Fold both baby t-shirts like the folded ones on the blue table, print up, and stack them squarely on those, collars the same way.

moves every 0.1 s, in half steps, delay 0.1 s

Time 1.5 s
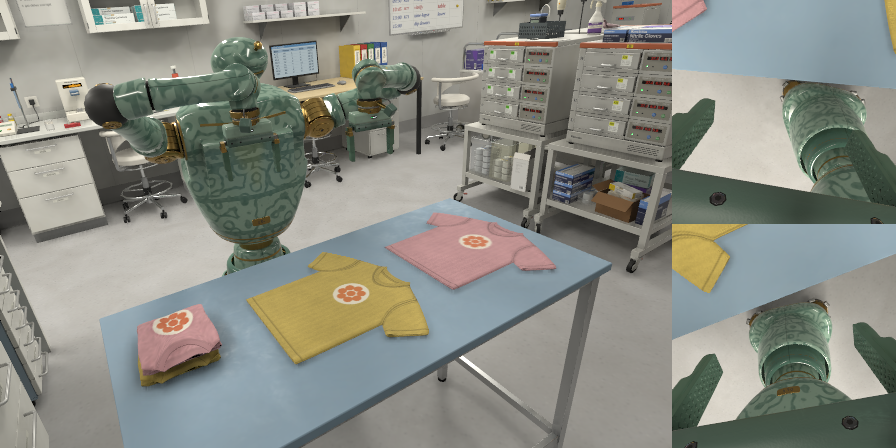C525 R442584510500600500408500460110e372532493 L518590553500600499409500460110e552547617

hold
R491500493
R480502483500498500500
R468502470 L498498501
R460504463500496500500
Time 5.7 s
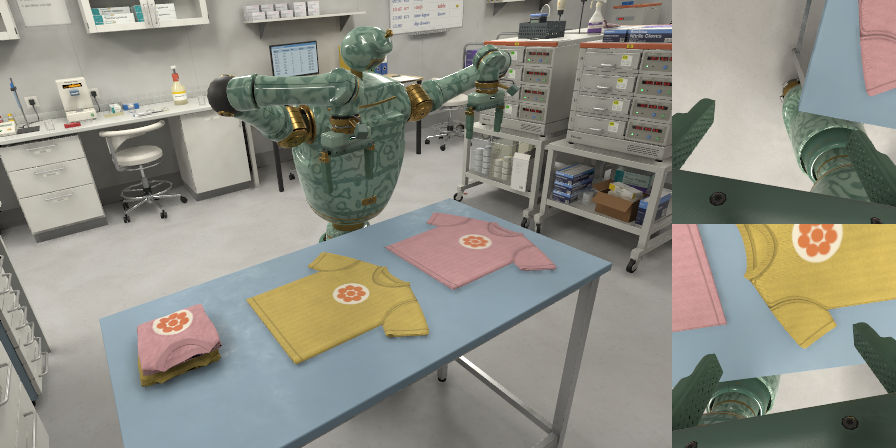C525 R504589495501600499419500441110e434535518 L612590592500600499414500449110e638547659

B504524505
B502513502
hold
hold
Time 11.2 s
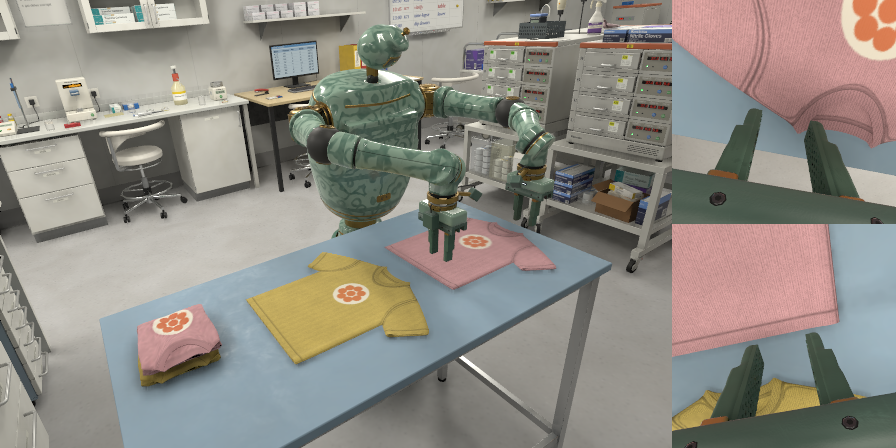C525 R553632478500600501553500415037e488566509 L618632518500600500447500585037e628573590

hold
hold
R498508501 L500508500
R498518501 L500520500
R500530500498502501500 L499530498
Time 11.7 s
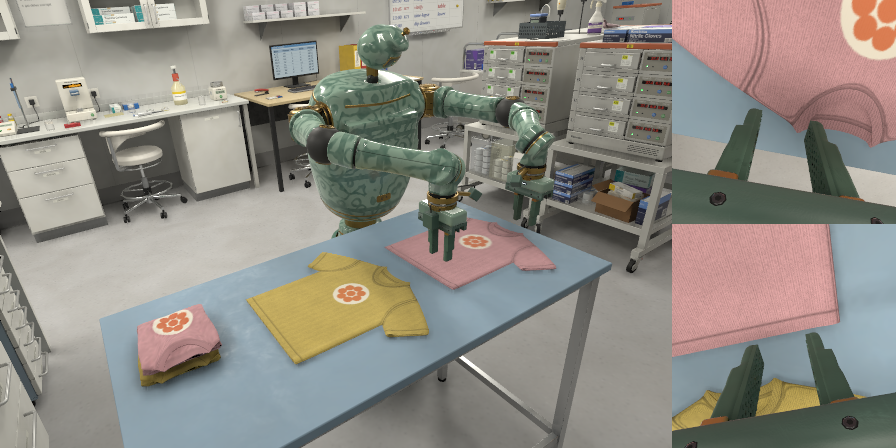C525 R553632478500600500553500415037e488567509 L618632518500600500447500585037e629574590

R500534500 L497534499
R500536500 L499534498
R500534500499500498500 L499536498
R501530502 L499530498499502498500
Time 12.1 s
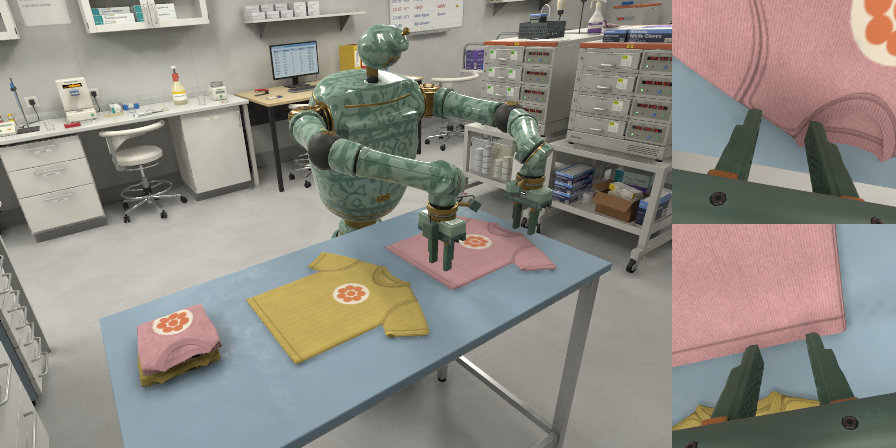C525 R552639478500600500552500415037e488571509 L618639518500600500447500585037e628578590

R501524502 L498526501
R501512502
R500504500 L500504500
hold
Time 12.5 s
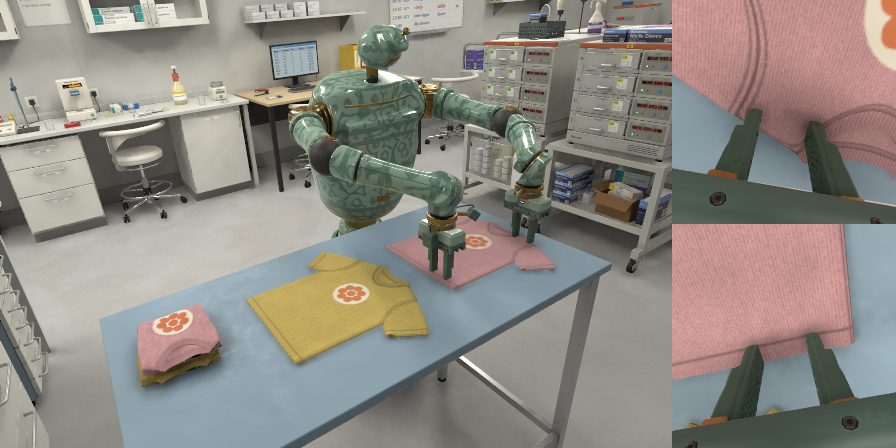C525 R553645478500600500552500415037e489574509 L618645517500600500448500585037e627581589

hold
hold
R499500503 L499500503
R498504501 L499504503
R498506501 L499506503
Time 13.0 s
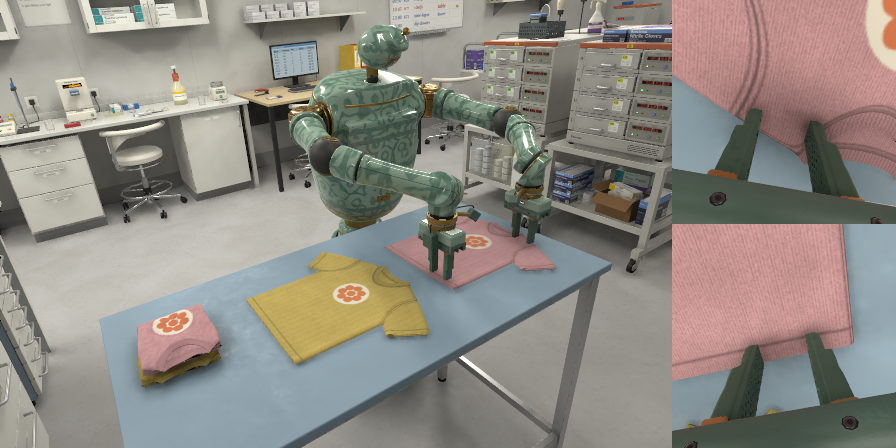C525 R553645478500600500552499415037e489574509 L618645517500600500448500585037e626581589

R500506500 L500506500
R501504502 L500504500
R501504502 L500506500
R500506500
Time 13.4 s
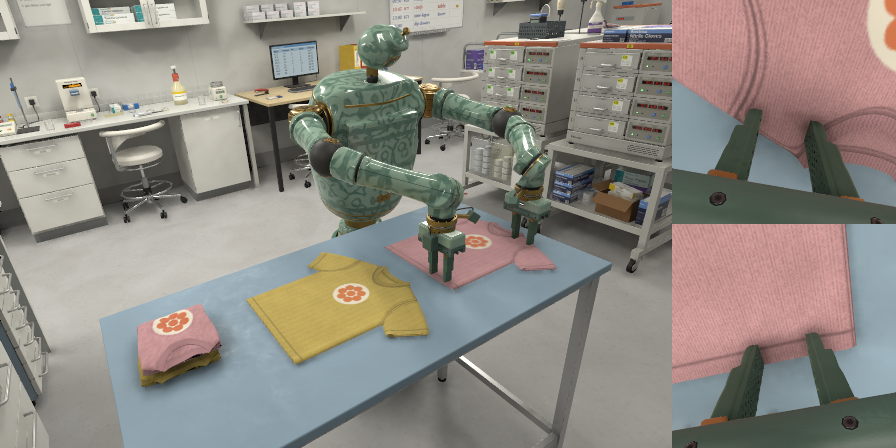C525 R553646478500600500552499415037e489575509 L618646517500600500448500585037e626581589

R500506500
R500506500
R500506500
R500506500 L500504500
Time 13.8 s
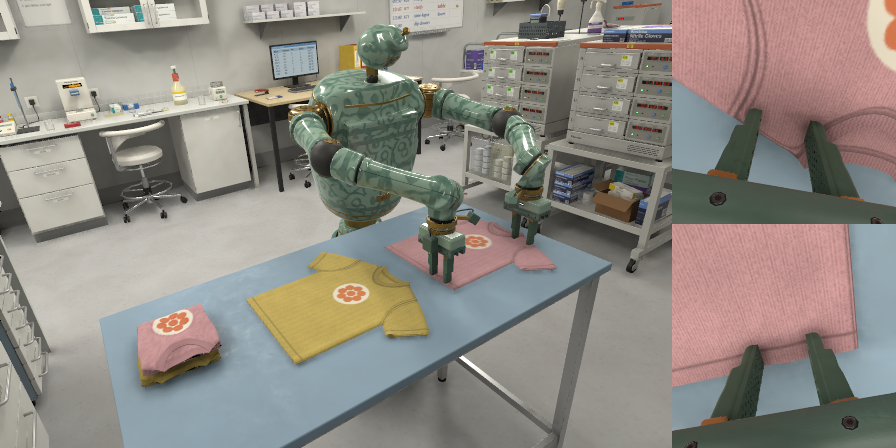C525 R553647478500600499552499415037e489575509 L618646517500600500448500585037e626582589

hold
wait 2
R500506500500500500495 L500504500500500500495
hold
L500506500
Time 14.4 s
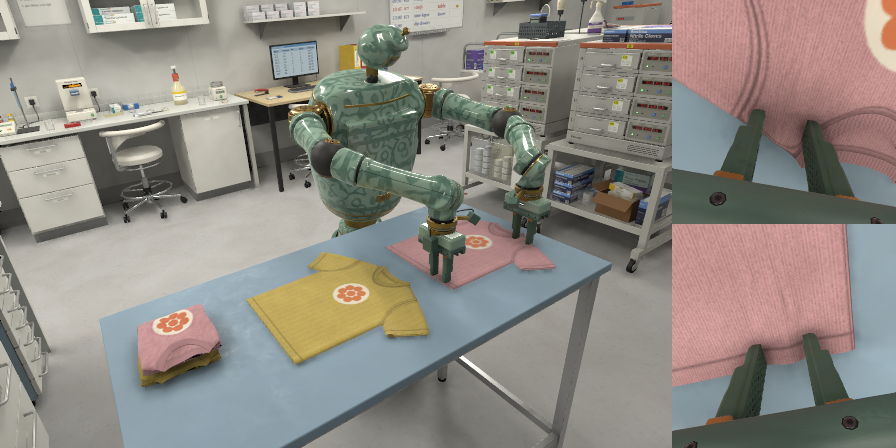C525 R553647478500600500552500415032e490575509 L618646517500600500448500586033e626582589

hold
R498506501500500500495 L500504500500498500495
hold
L501506502
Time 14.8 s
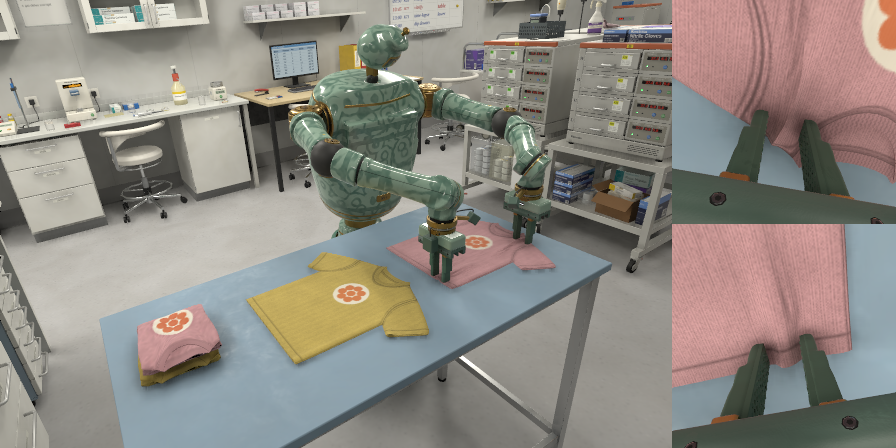C525 R553647478500600499552499415027e490575509 L618646517500600500447500585028e626582589

hold
R500504500500500500495 L500506500502500499495
hold
R499506498 L500504500
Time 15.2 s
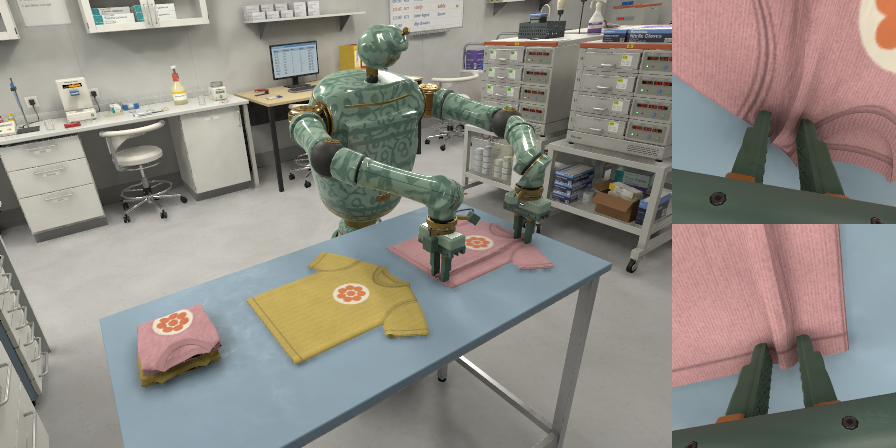C525 R553647478500600499552499415022e489575509 L618646517500600500447500585023e626582589

hold
R498506501500500500495 L501506502500500500495
hold
hold
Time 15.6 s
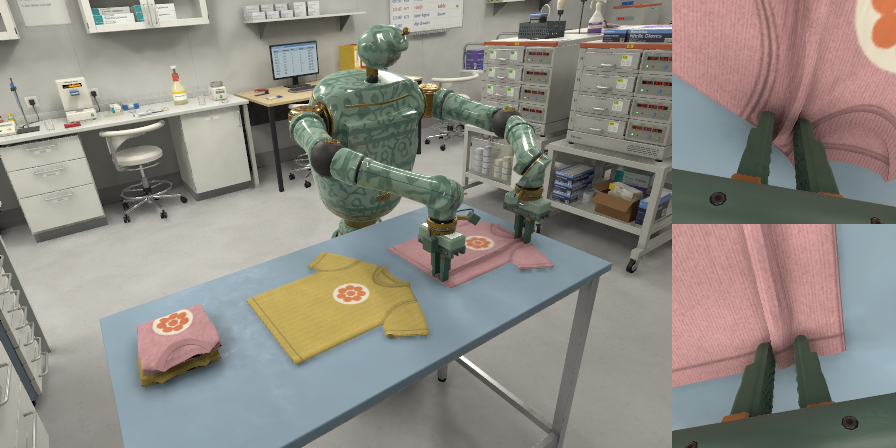C525 R553647478500600499552499415017e489575509 L618646517500600500447500585018e626582589

hold
R500506500500500500495 L500506500500502500494
hold
L500506500500500500500
hold
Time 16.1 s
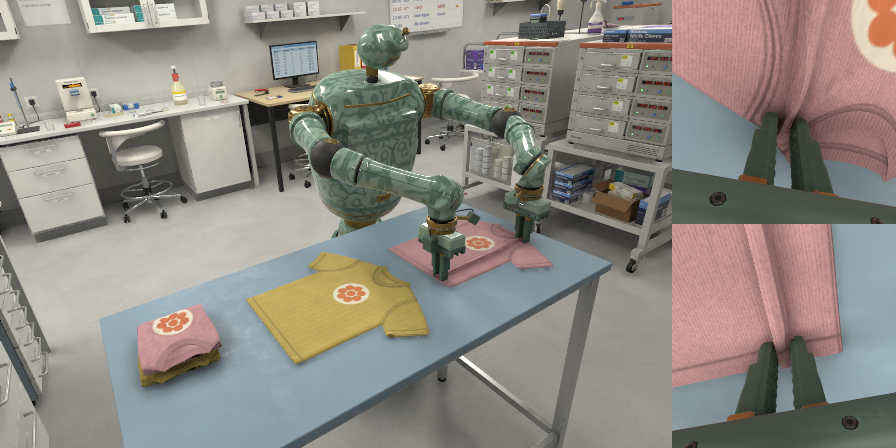C525 R553647478500600499552499415013e489575509 L618646517500600500448500585012e626582589

R498506501500500500496 L501506502500500500497
L501504502500500500497
L500506500500500500497
hold
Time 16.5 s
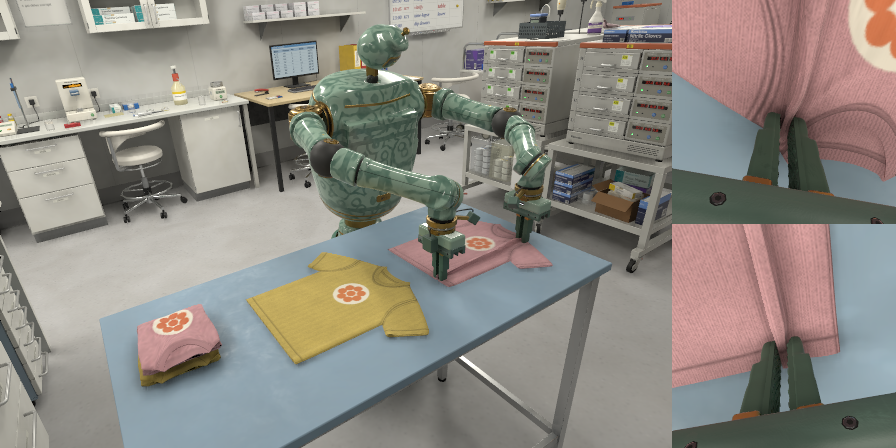C525 R553647478500600499552499415008e489575509 L618646517500600500448500585004e626582589

R499506498501500502495
hold
R500508500500500500500
R498506501
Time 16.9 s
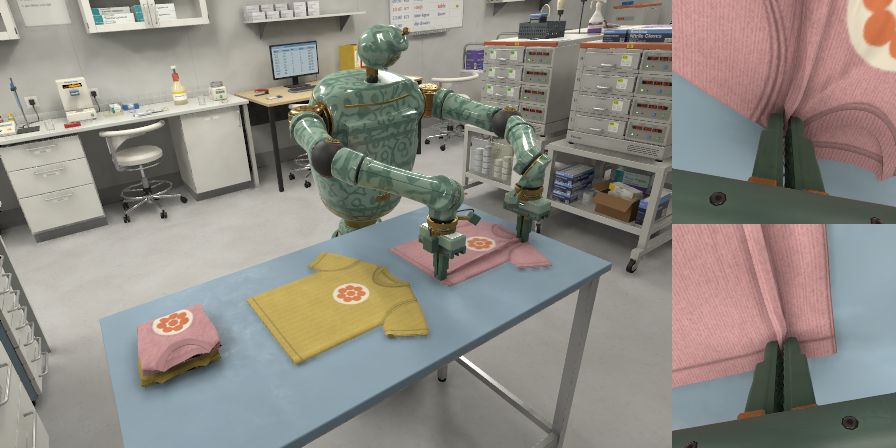C525 R553647478500600499552500415003e490575510 L618646517500600500448500585004e626582589

hold
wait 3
L501504502
R498508501
L500506500
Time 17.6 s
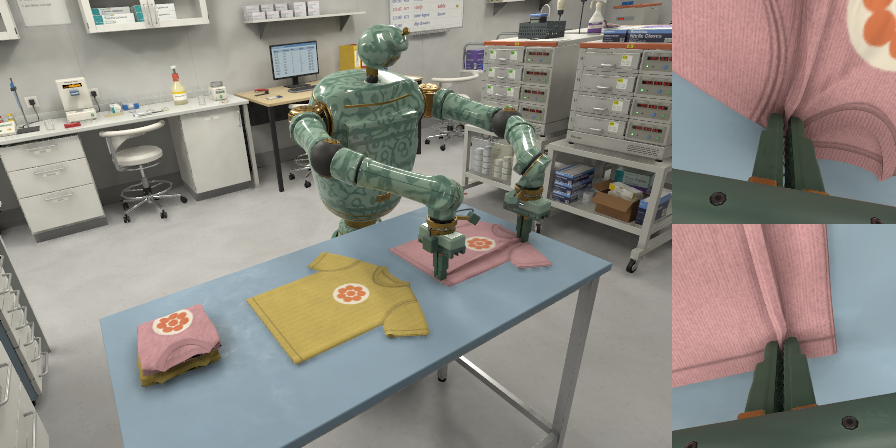C525 R553647478500600499552499415003e489575509 L618646517500600500448500585004e626582589

hold
R497506499
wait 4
R500508500
hold
R498506501
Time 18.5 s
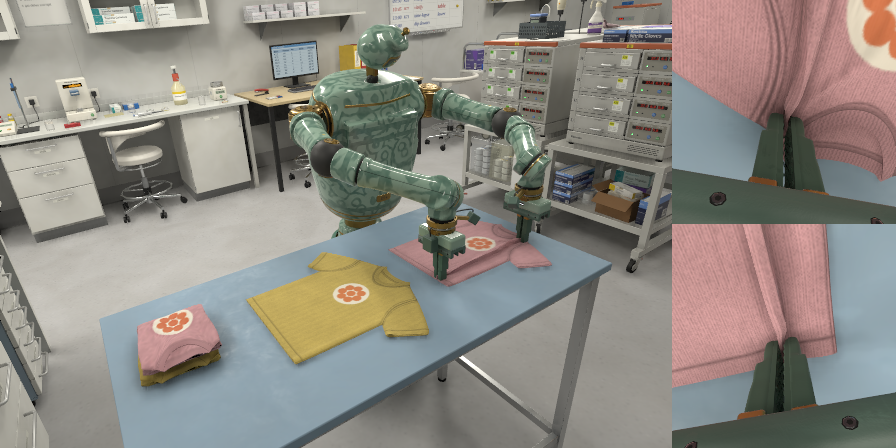C525 R553647478500600499552499415003e489575509 L618646517500600500448500585004e626582589

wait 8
R498508501
hold
hold
R498506501
hold
hold
hold
hold
hold
hold
R500508500
hold
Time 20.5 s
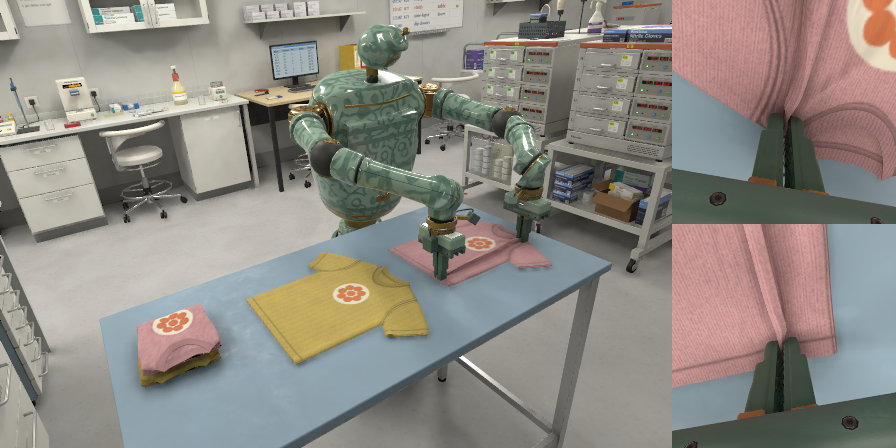C525 R553647478500600499552499415003e489575509 L618646517500600500448500585004e626582589

R498506501
hold
hold
hold
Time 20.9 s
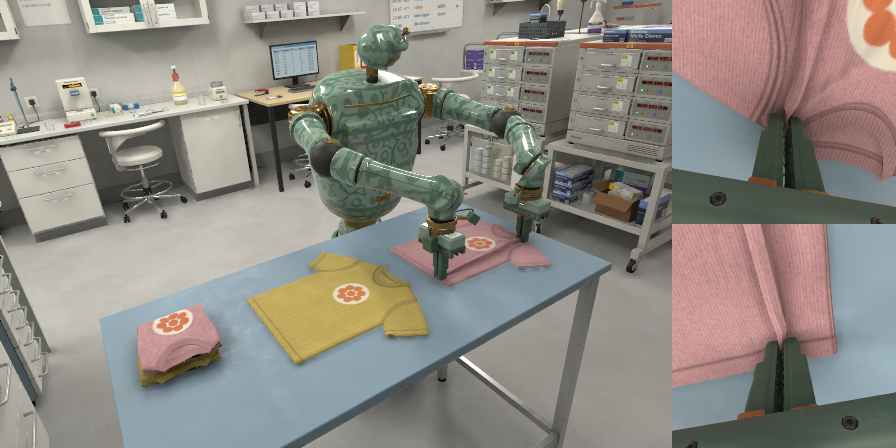C525 R553647478500600499552499415003e489575509 L618646517500600500448500585004e626582589

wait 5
R500508500
hold
hold
R497506499
hold
hold
hold
R498502501 L501498502
R498498501503498501500 L500490504502498499500
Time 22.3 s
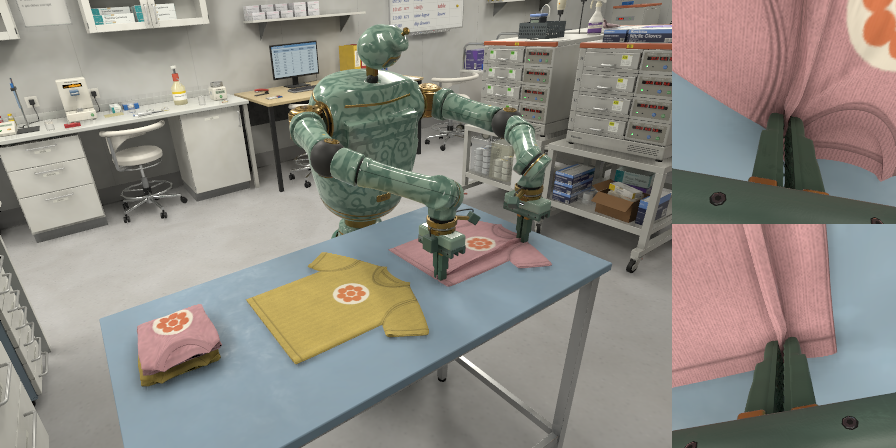C525 R553647478500600499552499415003e489575509 L618646517500600500448500585004e626582589

R495494504 L497484508
R493488509500498500500 L490476513500498500500
R490484513500496500500 L485472522500496500500
R489482515500494500500 L481470528500494500500
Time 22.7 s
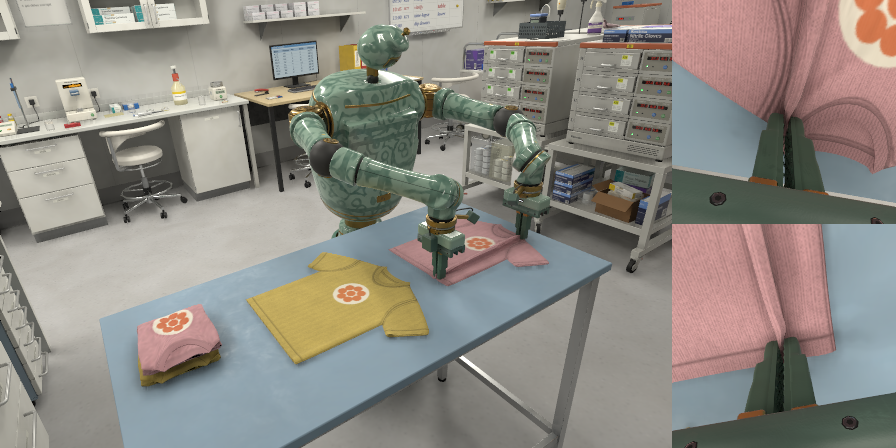C525 R552646479500600500553500415003e488574509 L617643519500600500447500585004e628580590

R488482518500494500500 L480470530500494500500
R486480519500494500500 L478468531500494500500
R486478517500494500500 L478464529
R487478516500494500500 L477464527502496499500
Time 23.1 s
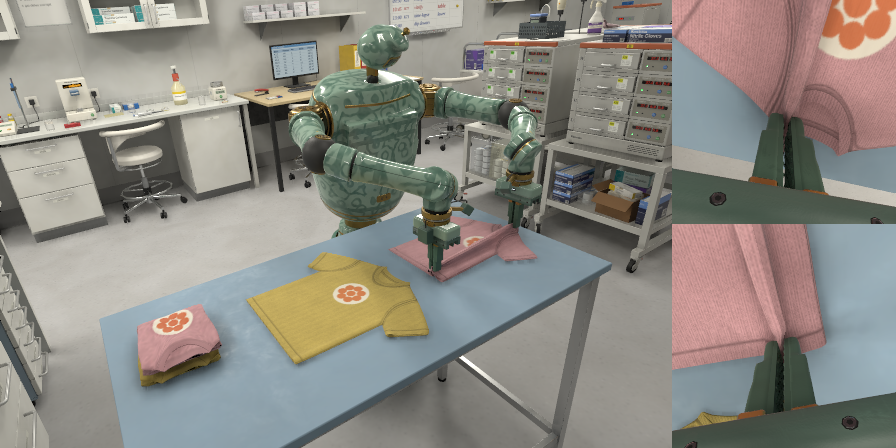C525 R550642482500600500557500418003e484572508 L613637524501600500443500582004e633575595

R487478516 L478462525503494501500
R485478515500496500500 L478464525501494502500
R485476515500494500500 L476462525500494500500
R485478515500494500500 L475462528500494500500
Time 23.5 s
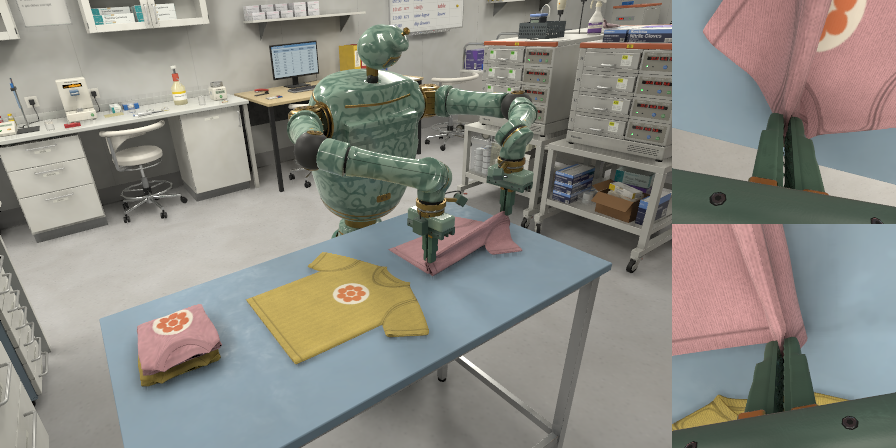C525 R547638485500600500559500419003e479569508 L608629529500600500440500580004e635570597

R487478514500494500500 L474462526
R485478515500494500500 L475462524500496500500
R485478515 L475462522502494499500
R484478513500496500500 L475464522503494501500
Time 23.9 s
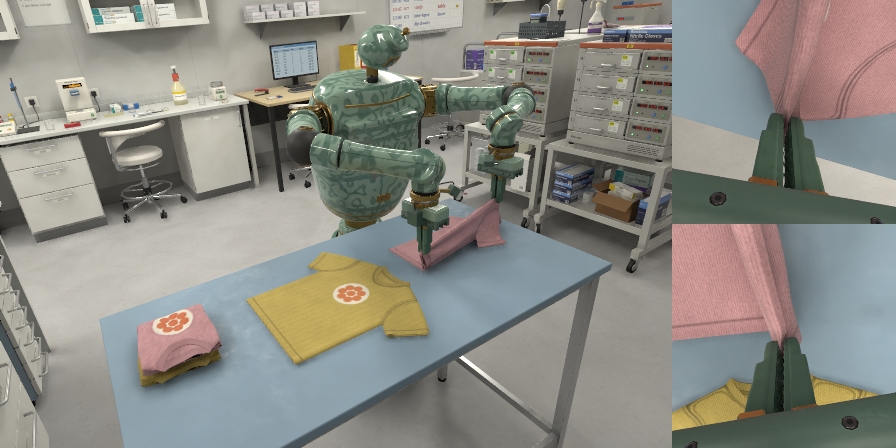C525 R544633488500600500563500422003e475566507 L603621535501600500438501578004e637564600

R486478513500494500500 L475464522501496502500
R486480513501494502500 L478466520500496500500
R487482510501496502500 L477468518500496500500
R487482510500496500500 L477470517500496500500
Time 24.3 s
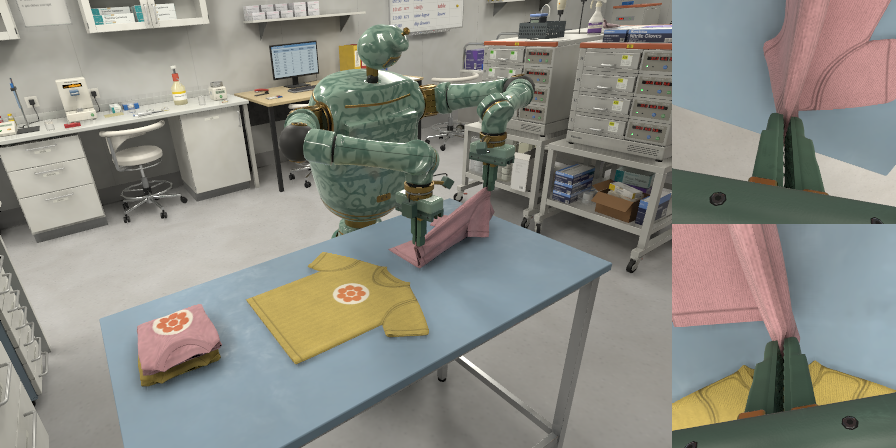C525 R541629491500600500565500424003e471563508 L598614539500600500435500576004e637558601

R487484510500496500500 L480472515500496500500
R489484509500496500500 L482476514500496500500
R490486507500496500500 L483478512
R492488506 L485482511503498501500
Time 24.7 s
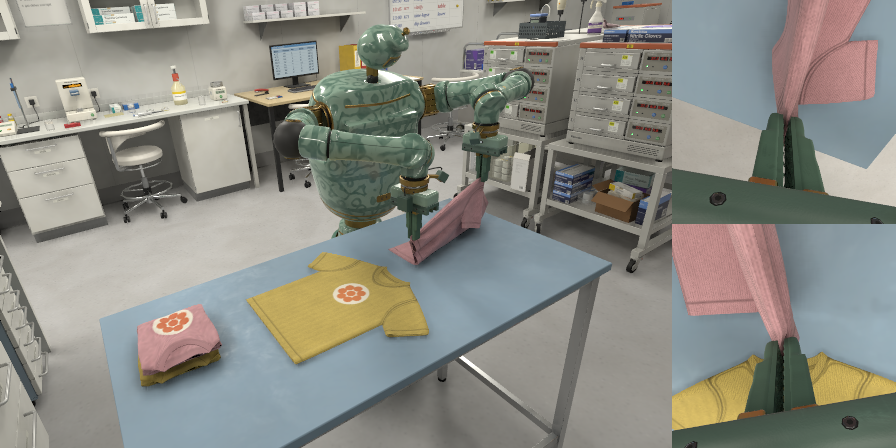C525 R539626492500600500567500426003e469561508 L594608542501600500432501574004e636553602

L492488506
hold
hold
hold
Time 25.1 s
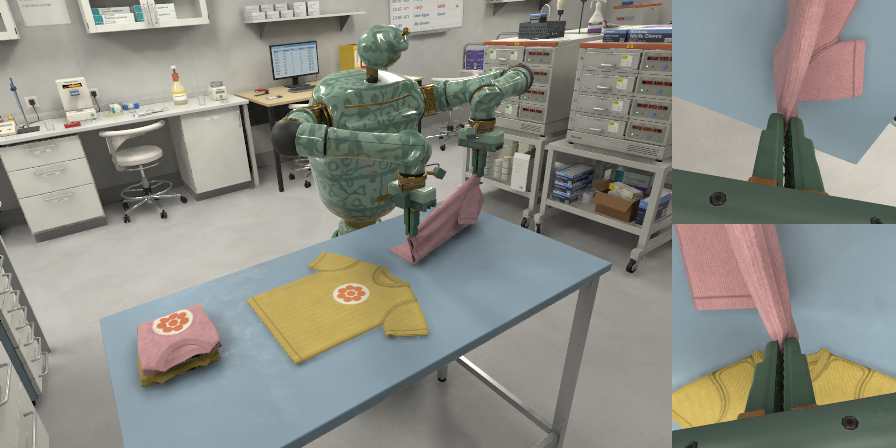C525 R538624493500600500568500427003e467560508 L592606543500600501432500573004e635551602

hold
hold
hold
hold
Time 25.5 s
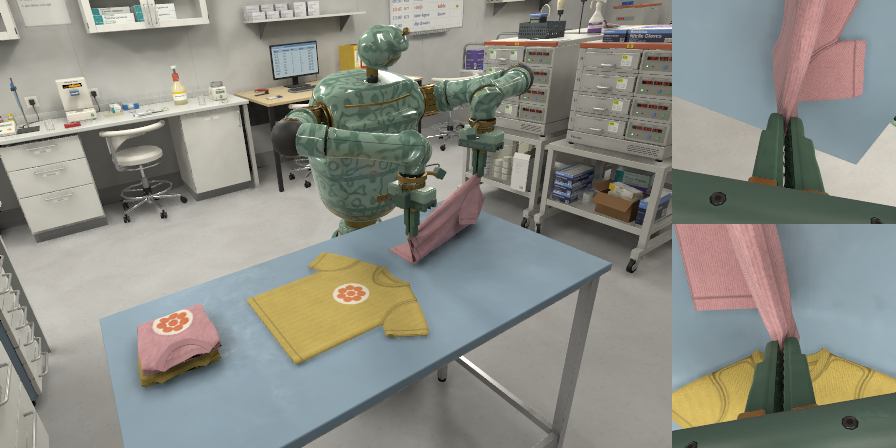C525 R538624493500600500568500427003e467560508 L592606543500600501432499573004e635551602

hold
hold
hold
R504500498502500499500 L506504498497500499500
R509502496503500501500 L511508495
